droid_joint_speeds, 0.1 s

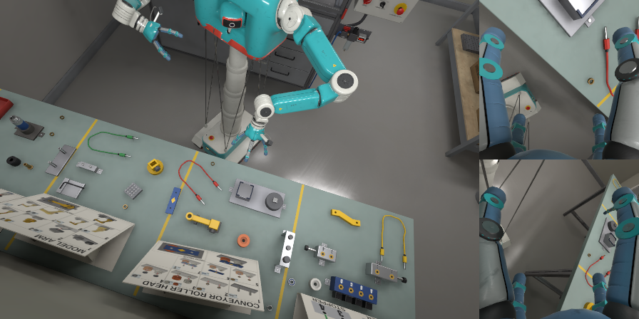R joints 41 42 -30 108 114 -84 34, 339 -96 323, -40 76 -51, 89 46 -3, 126, tips 0 -73 123, 72 0 123, 0 72 123, -72 0 123. L joints 29 77 -44 115 57 -70 -108, 426 423 170, 33 9 -94, 85 40 34, 126, tips 0 73 123, 73 0 123, 0 -73 123, -73 0 123. Torso joints 615. Base. Camera 880 646 1080, -38 -22 -90, -64 76 9

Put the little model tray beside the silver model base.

[0.01, -0.01, -0.01, 0.00, -0.01, 0.00, 0.01, 0.00, 0.000, 0.000, 0.000, 0.000, 0.000, 0.000, 0.000, 0.000, 0.000, 0.000, 0.000, 0.000, -0.01, 0.00, 0.00, -0.01, 0.00, 0.01, -0.01, 0.00, 0.000, 0.000, 0.000, 0.000, 0.000, 0.000, 0.000, 0.000, 0.000, 0.000, 0.000, 0.000, 0.000, 0.205, 0.001, -0.27]
